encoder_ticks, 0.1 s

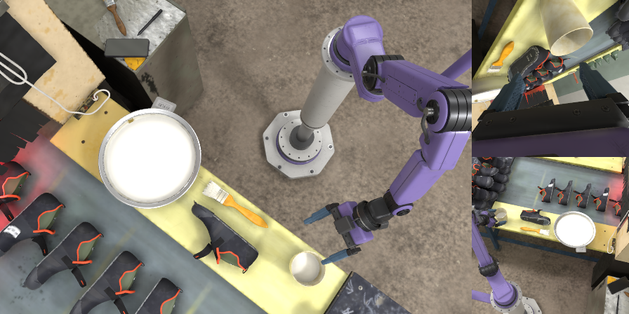R joints -47 9 32 128 -100 43 169, 471 212 167, 69 -31 -65, 54 82 19, 94. Camera 598 60 1108, -18 -14 -97, -60 80 -1
1509,2153,2417,3507,911,2539,3971,94

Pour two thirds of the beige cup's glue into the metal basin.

1592,1996,2479,3512,840,2587,4015,94
